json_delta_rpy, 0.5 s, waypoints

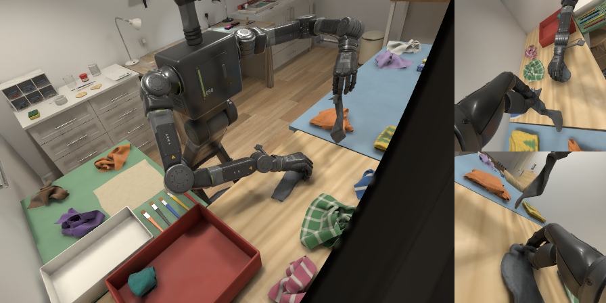R 409 92 826, 20 38 -90, 42 80 43, 1, tips 16 43 122, 21 59 125, 4 58 125, -12 54 122, -28 55 110. L 417 295 1088, 4 -8 -100, -41 91 -9, 0, tips 15 -45 124, 25 -47 125, 5 -49 126, -13 -47 122, -28 -49 110. Base. Camera 843 -561 1619, -63 44 -64, 68 72 -17

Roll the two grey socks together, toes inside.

{"right": {"position": {"x": 0.7, "y": 1.9, "z": -0.7}, "rotation": {"roll": -1.1, "pitch": 0.5, "yaw": 0.0}, "grip": 0.16, "thumb": {"thumb_x": -1.0, "thumb_y": -11.0, "thumb_z": 2.3}, "index": {"index_x": 0.2, "index_y": 2.4, "index_z": -0.1}, "middle": {"middle_x": 0.0, "middle_y": 3.3, "middle_z": 0.9}, "ring": {"ring_x": 0.0, "ring_y": 8.3, "ring_z": 0.0}, "little": {"little_x": -0.5, "little_y": 8.1, "little_z": 0.0}}, "left": {"position": {"x": -0.3, "y": -0.2, "z": 0.2}, "thumb": {"thumb_x": 2.2, "thumb_y": -20.8, "thumb_z": -9.7}, "index": {"index_x": -5.3, "index_y": 10.7, "index_z": -4.8}, "middle": {"middle_x": -0.5, "middle_y": 7.3, "middle_z": -3.8}, "ring": {"ring_x": 0.0, "ring_y": 0.1, "ring_z": 0.0}, "little": {"little_x": 0.9, "little_y": -0.7, "little_z": 0.0}}, "base": {"forward": -0.1, "left": 0.0, "turn_left": 0.0}}
